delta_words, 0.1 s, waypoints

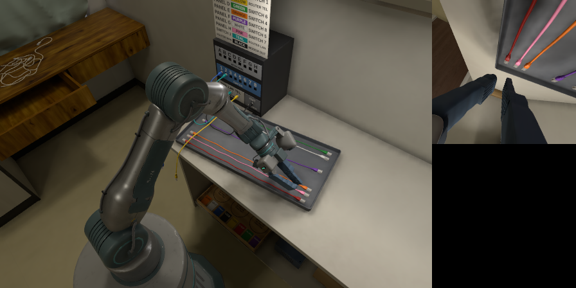R 200 837 500, 63 60 -49, 57 7 82, 16. Base. Camera 1681, -7 77 64, 100 9 0

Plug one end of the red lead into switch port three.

R right 22 down 34 near 19 tipaway 5 cw 3 tipright 9 B500500500
